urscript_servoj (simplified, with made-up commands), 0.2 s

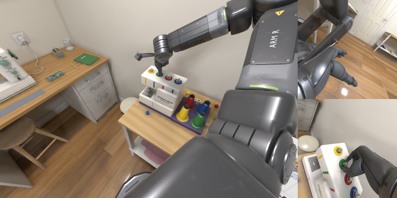R joints -35 127 17 113 64 -59 88, 453 -431 1014, -8 -16 -98, 84 -54 2, 7, tips 16 32 124, 15 63 125, 7 45 63, -10 43 56, -22 42 51. L joints -2 18 -26 32 41 -94 -107, -82 334 539, -77 44 -47, 51 86 -3, 96, tips 15 12 123, 21 -106 124, 4 -106 125, -13 -107 122, -28 -104 102. Torso joints 330. Base. Head -37 49. Camera 60 -48 1418, 51 -40 -76, -61 -80 1
right: servoj([-0.6081, 2.2089, 0.2903, 1.9694, 1.1224, -1.0371, 1.5359])
right: rq_move(237)
right: set_thumb([0.016, 0.032, 0.124])
right: set_index([0.015, 0.063, 0.125])
right: set_middle([0.007, 0.045, 0.063])
right: set_ring([-0.010, 0.043, 0.056])
right: set_little([-0.022, 0.042, 0.051])
left: servoj([-0.0398, 0.3090, -0.4604, 0.5540, 0.7148, -1.6403, -1.8594])
left: rq_move(0)
left: set_thumb([0.015, 0.012, 0.123])
left: set_index([0.021, -0.106, 0.124])
left: set_middle([0.004, -0.106, 0.125])
left: set_ring([-0.013, -0.107, 0.122])
left: set_little([-0.028, -0.104, 0.102])
set_torso([0.330])
set_base([0.000, 0.000, 0.0000])
set_head([-0.6499, 0.8508])

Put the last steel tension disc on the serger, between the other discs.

right: servoj([-0.5809, 2.2081, 0.2898, 1.9706, 1.1461, -1.0467, 1.5127])
right: rq_move(220)
right: set_thumb([0.016, 0.026, 0.124])
right: set_index([0.015, 0.068, 0.125])
right: set_middle([0.007, 0.045, 0.065])
right: set_ring([-0.010, 0.042, 0.057])
right: set_little([-0.022, 0.041, 0.052])
set_base([0.000, 0.000, 0.0001])
